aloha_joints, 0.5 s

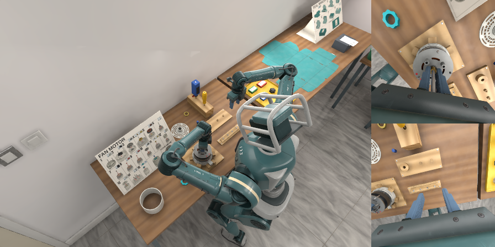R joints 116 76 -98 131 -74 99 70, 318 -292 995, 0 1 -100, -26 -97 -1, 45. L joints 108 17 -109 115 -80 71 -56, 347 16 897, 1 0 -100, 51 -86 0, 14. Torso joints 337. Base. Camera -11 625 2147, 35 -46 -82, -83 -56 -4
[1.893, 0.292, -1.909, 1.999, -1.391, 1.232, -0.979, 0.13, 2.029, 1.332, -1.717, 2.283, -1.285, 1.720, 1.227, 0.41, 0.337, 0.000, 0.000, 0.000]

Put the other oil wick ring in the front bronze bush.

[1.892, 0.291, -1.911, 1.999, -1.393, 1.231, -0.978, 0.27, 2.029, 1.332, -1.717, 2.283, -1.285, 1.719, 1.227, 0.41, 0.337, 0.000, 0.000, 0.000]
